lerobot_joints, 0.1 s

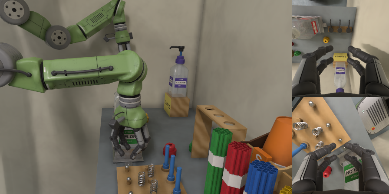R joints 2 -15 33 78 146 114 2, 446 -194 820, 5 7 -100, -75 66 1, 20, tips 18 -18 147, 18 18 146, -18 18 147, -18 -18 147. L joints 17 -3 49 78 124 149 8, 527 314 1024, 21 -2 -98, 11 99 0, 36, tips 18 26 147, 18 -26 146, -18 -26 146, -18 26 146. Torso joints 800. Base. Camera 314 -778 1156, 27 92 -27, 96 -27 5
{"right_j1.pos": 2.2, "right_j2.pos": -14.6, "right_j3.pos": 32.7, "right_j4.pos": 78.0, "right_j5.pos": 146.4, "right_j6.pos": 114.0, "right_j7.pos": 1.6, "right_grip.pos": 16, "right_thumb_x.pos": 18.2, "right_thumb_y.pos": -17.9, "right_thumb_z.pos": 146.6, "right_index_x.pos": 18.4, "right_index_y.pos": 17.7, "right_index_z.pos": 146.4, "right_middle_x.pos": -18.4, "right_middle_y.pos": 18.2, "right_middle_z.pos": 146.7, "right_ring_x.pos": -18.4, "right_ring_y.pos": -18.0, "right_ring_z.pos": 146.8, "left_j1.pos": 17.2, "left_j2.pos": -2.8, "left_j3.pos": 49.5, "left_j4.pos": 77.5, "left_j5.pos": 124.4, "left_j6.pos": 148.9, "left_j7.pos": 8.0, "left_grip.pos": 29, "left_thumb_x.pos": 18.5, "left_thumb_y.pos": 26.2, "left_thumb_z.pos": 146.6, "left_index_x.pos": 18.4, "left_index_y.pos": -26.1, "left_index_z.pos": 146.4, "left_middle_x.pos": -18.4, "left_middle_y.pos": -26.5, "left_middle_z.pos": 146.4, "left_ring_x.pos": -18.4, "left_ring_y.pos": 26.5, "left_ring_z.pos": 146.4, "t1.pos": 800.2, "forward.pos": 0.0, "left.pos": 0.0, "turn_left.pos": 0.0}

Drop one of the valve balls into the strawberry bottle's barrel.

{"right_j1.pos": 2.2, "right_j2.pos": -13.9, "right_j3.pos": 31.5, "right_j4.pos": 77.2, "right_j5.pos": 147.4, "right_j6.pos": 112.0, "right_j7.pos": 2.7, "right_grip.pos": 16, "right_thumb_x.pos": 18.2, "right_thumb_y.pos": -17.9, "right_thumb_z.pos": 147.0, "right_index_x.pos": 18.4, "right_index_y.pos": 17.9, "right_index_z.pos": 146.8, "right_middle_x.pos": -18.4, "right_middle_y.pos": 17.9, "right_middle_z.pos": 146.8, "right_ring_x.pos": -18.4, "right_ring_y.pos": -18.2, "right_ring_z.pos": 147.0, "left_j1.pos": 17.2, "left_j2.pos": -2.8, "left_j3.pos": 49.5, "left_j4.pos": 77.5, "left_j5.pos": 124.4, "left_j6.pos": 148.9, "left_j7.pos": 7.9, "left_grip.pos": 29, "left_thumb_x.pos": 18.7, "left_thumb_y.pos": 26.6, "left_thumb_z.pos": 146.6, "left_index_x.pos": 18.4, "left_index_y.pos": -26.8, "left_index_z.pos": 146.6, "left_middle_x.pos": -18.4, "left_middle_y.pos": -26.5, "left_middle_z.pos": 146.7, "left_ring_x.pos": -18.4, "left_ring_y.pos": 26.8, "left_ring_z.pos": 146.3, "t1.pos": 800.2, "forward.pos": 0.1, "left.pos": -0.2, "turn_left.pos": 0.0}
